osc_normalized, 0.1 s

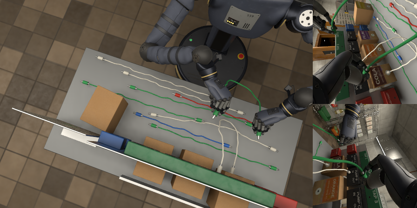R 538 18 376, 72 14 -67, 23 87 43, 3, tips 15 34 124, 16 60 125, 6 45 62, -10 43 56, -22 42 51. L 540 225 276, 68 17 -71, -24 97 0, 4, tips 13 -34 124, 16 -60 125, 7 -46 62, -10 -43 56, -22 -42 51. Base. Camera 735 -137 1345, -15 -7 -99, -34 94 -2

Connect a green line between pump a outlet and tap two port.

[0.092, 0.086, 0.067, 0.020, -0.019, 0.089, 1.00, 0.000, 0.000, 0.000, 0.000, 0.000, 0.000, 0.000, 0.000, 0.000, 0.000, 0.000, 0.000, 0.000, 0.000, 0.000, 0.084, -0.019, 0.032, -0.002, 0.002, -0.082, 1.00, -0.001, 0.022, 0.015, -0.006, -0.022, 0.018, 0.000, 0.000, 0.000, 0.000, 0.000, 0.000, 0.000, 0.000, 0.000, 0.000, 0.000, 0.000]
